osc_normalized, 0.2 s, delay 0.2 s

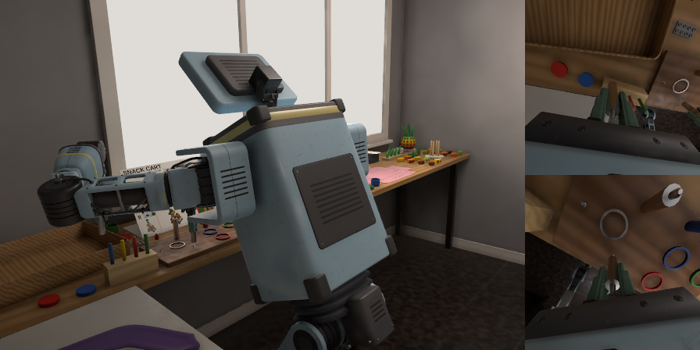R 459 51 97, -1 1 -100, 71 -70 -1, 19. L 522 347 200, 0 0 -100, -2 -100 0, 19. Base. Camera -692 778 584, 71 -67 -22, -69 -72 -4

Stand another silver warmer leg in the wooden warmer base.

[-0.001, 0.000, -0.032, 0.000, 0.000, 0.000, 0.79, 0.000, 0.000, 0.000, 0.000, 0.000, 0.000, 0.79, 0.000, 0.000, 0.000]
